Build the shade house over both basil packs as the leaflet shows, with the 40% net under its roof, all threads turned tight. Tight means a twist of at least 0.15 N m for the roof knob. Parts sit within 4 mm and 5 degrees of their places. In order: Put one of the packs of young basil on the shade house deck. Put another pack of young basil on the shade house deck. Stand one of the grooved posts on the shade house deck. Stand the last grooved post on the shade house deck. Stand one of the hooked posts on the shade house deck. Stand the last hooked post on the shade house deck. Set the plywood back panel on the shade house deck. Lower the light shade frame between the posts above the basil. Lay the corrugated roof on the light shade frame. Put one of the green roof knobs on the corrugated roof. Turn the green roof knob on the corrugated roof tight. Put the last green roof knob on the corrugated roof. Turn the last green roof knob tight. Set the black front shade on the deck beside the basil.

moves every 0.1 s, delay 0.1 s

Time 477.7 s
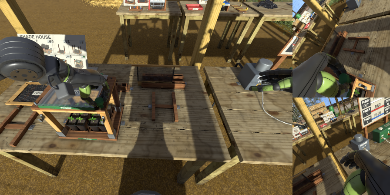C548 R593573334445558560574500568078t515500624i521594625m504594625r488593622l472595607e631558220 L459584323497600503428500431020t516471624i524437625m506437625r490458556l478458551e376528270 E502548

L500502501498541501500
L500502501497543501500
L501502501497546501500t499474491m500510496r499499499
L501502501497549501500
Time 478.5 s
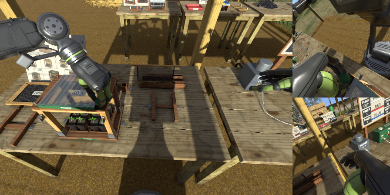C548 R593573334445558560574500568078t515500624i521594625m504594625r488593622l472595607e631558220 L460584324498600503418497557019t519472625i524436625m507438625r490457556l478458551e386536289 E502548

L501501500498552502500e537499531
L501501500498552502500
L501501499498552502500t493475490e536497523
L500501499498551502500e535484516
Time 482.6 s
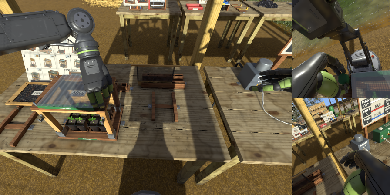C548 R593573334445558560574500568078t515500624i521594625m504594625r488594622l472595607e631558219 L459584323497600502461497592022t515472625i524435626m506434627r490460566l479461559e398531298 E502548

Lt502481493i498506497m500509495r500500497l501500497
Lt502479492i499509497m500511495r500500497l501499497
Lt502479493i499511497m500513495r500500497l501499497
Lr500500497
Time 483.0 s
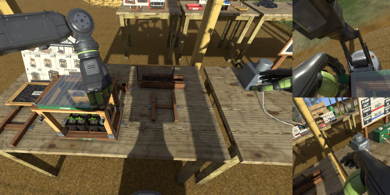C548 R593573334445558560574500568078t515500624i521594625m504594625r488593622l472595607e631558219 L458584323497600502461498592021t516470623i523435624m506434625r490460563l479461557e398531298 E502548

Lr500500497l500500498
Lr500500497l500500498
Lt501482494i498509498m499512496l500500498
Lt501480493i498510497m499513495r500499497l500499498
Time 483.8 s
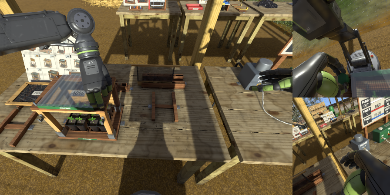C548 R593573334445558560574500568078t515500624i521594625m504594625r488593622l472595607e631558219 L458584323497600502466497594020t516470623i523435625m506435625r490459557l478459552e399531299 E502548

L498499497500527501500r499499499e517497510
L498499497499527501500t498479493r499498499
L498499497499527501500t495480493m500510496e516494507
L498499498499518501500
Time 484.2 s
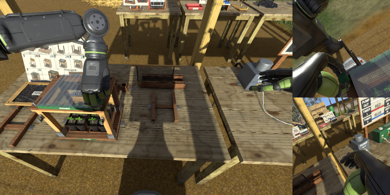C548 R593573334445558560574500568078t515500624i521594625m504594625r488593622l472595607e631558219 L458584322497600502505498600018t521470623i524436625m505436624r490458556l478458551e405531303 E502548

L499498498500507500500
Lt493480493i499507498
hold
Lt494483494i499505498m501509497
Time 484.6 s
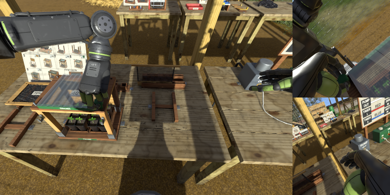C548 R593573334445558560574500568078t515500624i521594625m504594625r488593622l472595607e631558219 L458584322497600502521499598017t521469623i523438624m505436624r490457556l478458551e408529304 E502548

Lt497493498i500502499m501504499
Lt500501500i500499500m500499500
Lt500503500i500497500m499497500
Lt499504500i500495501m499495500
Lt497511500i500489501m500490500r500502504l501502502
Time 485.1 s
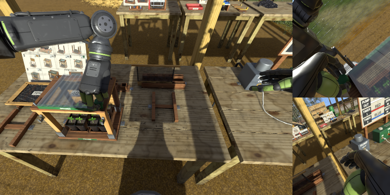C548 R593573334445558560574500568078t515500624i521594625m504594625r488593622l472595607e631558219 L458584322497600502521499598023t521473624i523436624m505434625r490457556l478458551e408529304 E502548

Lt494512500m501491500r500501503l500501503
Lt495508500i500493500r500502507l501502506
Lt497502500i500497500m501498500r500500504l500501504
Lr500500504l500500502
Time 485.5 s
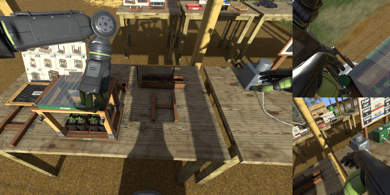C548 R593573334445558560574500568078t515500624i521594625m504594625r488593622l472595607e631558219 L458584322497600502521499598044t516484624i524425625m505424625r490459561l478460556e408529304 E502548

L499499499500499500500r500500502l500500502
L499494499501483500500r500500502l501501503e493495494
L499487499502463499500e481494487
L498483499502452498500r500501501e472494480
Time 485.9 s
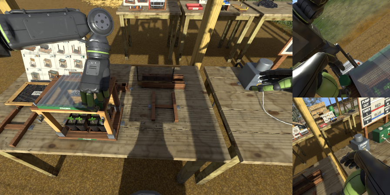C548 R593573334445558560574500568078t515500624i521594625m504594625r488594622l472595607e631558219 L458582322497600502503498600044t516483624i524424625m506424625r490459564l479461559e407528303 E502548

L498482498502449498500r500501501e469494476
L498482498502449498500e468494472
L499482499502449498500e468495469
L499488499502449498500e469497467
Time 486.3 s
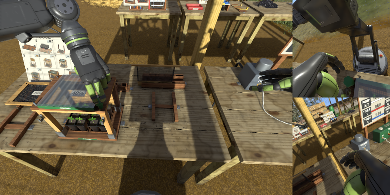C548 R593572334445558560574500568078t515500624i521594625m504594625r488593622l472595607e631558219 L458575322497600503434496575044t516483624i524424625m506424625r490460566l479461560e394525293 E502548

L500495498502449498500e470499465
L499499498502449499500e473500464
L499500499501449499500
L499500499502451498500e483497468
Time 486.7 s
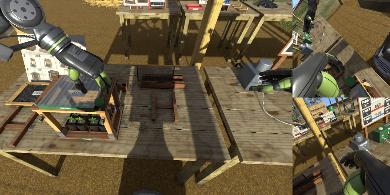C548 R593573334445558560574500568078t515500624i521594625m504594625r488593622l472595607e631558219 L458573322496600502400496507044t516483624i524424625m506424625r490460566l479461560e382524278 E502548

L499499499502454498500
L500499498502456499500
L500499499502459499500
L500499499501462499500
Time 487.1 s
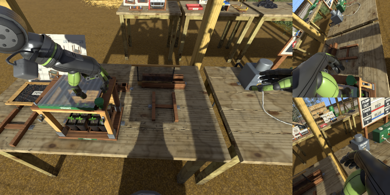C548 R593572334445558560574500568078t515500624i521594625m504594625r488594622l472595607e631558219 L458573322497600502418499443044t516483624i524424625m506424625r490460566l479461560e377522267 E502548

L500498499501475499500e503491498
hold
L498500500500498500500
hold
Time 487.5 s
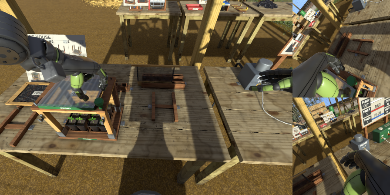C548 R593573334445558560574500568078t515500624i521594625m504594625r488593622l472595607e631558219 L459573322497600503438500422044t516483624i524424625m506424625r490460566l479461560e377518265 E502548

hold
L500499499
hold
B501501500
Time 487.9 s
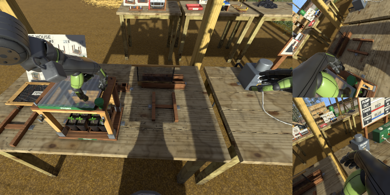C548 R593573334445558560574500568078t515500624i521594625m504594625r488593622l472595607e631558219 L459573322497600502438500421044t516483624i524424625m506424625r490460566l479461560e378518265 E502548

B503506500
B506514500
B509522500
B512529500
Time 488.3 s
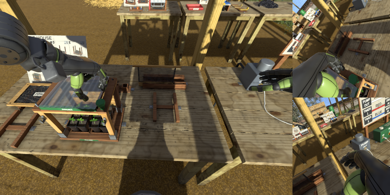C548 R593573335445557560574500568078t515500624i521594625m504594625r488594622l472595607e631558219 L458573322497600502438500421044t516483624i524424625m506424625r490460566l479461560e377518265 E502548

B515535500
B518542500
B521548500
B523552500
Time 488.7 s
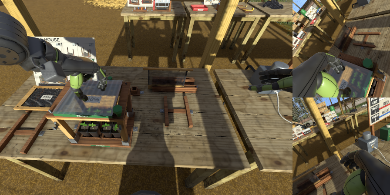C548 R593573334445558560574500568078t515500624i521594625m504594625r488593622l472595607e633558219 L458573322497600502438500421044t516483624i524424625m506424625r490460566l479461560e379519264 E502548

B524556501
B525560501
B527563500
B528564500
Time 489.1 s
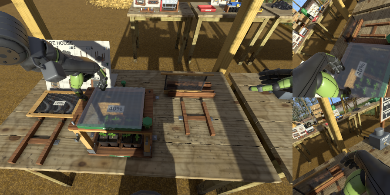C548 R593573334445558560574500568078t515500624i521594625m504594625r488593622l472595607e634558218 L458573322497600502438500421044t516483624i524424625m506424625r490460566l479461560e380518263 E502548

B528564500
B528565500
B528563500
B527562501
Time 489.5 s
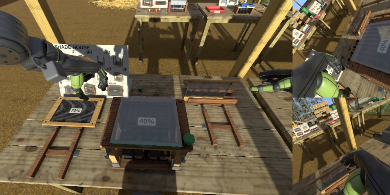C548 R593573334445558560574500568078t515500624i521594625m504594625r488593622l472595607e635558217 L459573322497600502438500422044t516483624i524424625m506424625r490460566l479461560e381518263 E502548

B525559501
B524556500
B522550500
B519545500
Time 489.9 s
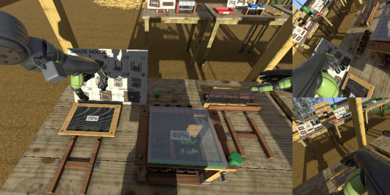C548 R593573334445558560574500568078t515500624i521594625m504594625r488593622l472595607e635558218 L459573322498600502438500421044t516483624i524424625m506424625r490460566l479461560e381518263 E502548

B517540500
B514533500
B511526500
B508519500
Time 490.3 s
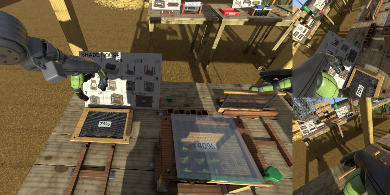C548 R594573334445558560574500568078t515500624i521594625m504594625r488593622l472595607e634558218 L459573322498600502438500421044t516483624i524424625m506424625r490460566l479461560e380518264 E502548

B505512500
hold
hold
B500500500
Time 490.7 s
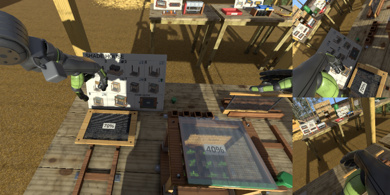C548 R594573334445558560574500568078t515500624i521594625m504594625r488593622l472595607e632558219 L459573322498600502438500422044t516483624i524424625m506424625r490460566l479461560e379518265 E502548

hold
Rt500497500i500504500m501502500r500492499l500497501
Rt500492500i501505501m501507501r500470491l503477504
Rt501490499i502510499m502510500r502452468l506452491
